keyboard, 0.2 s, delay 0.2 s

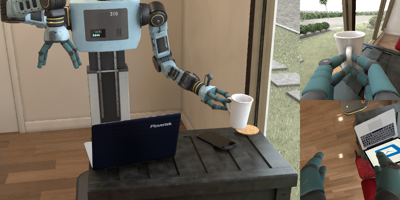R -329 376 1389, 0 100 0, 99 0 -11, 112, tips 19 -66 131, 19 66 131, -19 66 131, -19 -66 131. L 308 619 1578, 70 25 -67, -70 3 -71, 0, tips 18 2 129, 19 -5 131, -19 -5 129, -19 4 129. Camera 752, -1 35 94, 100 2 0

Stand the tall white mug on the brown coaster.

L> d14 f11 w18 q1 l1
